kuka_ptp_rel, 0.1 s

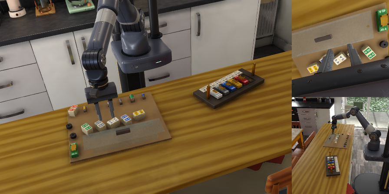R joints 28 55 55 5 62 -27, 615 -275 116, 16 -1 -99, -4 -100 0, 36. Torso joints 548. Base. Camera 1523 -341 823, -79 20 -58, 30 95 -9

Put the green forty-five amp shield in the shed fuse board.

PTP_REL {A1 1.70, A2 2.66, A3 -4.68, A4 0.21, A5 1.93, A6 -1.23}
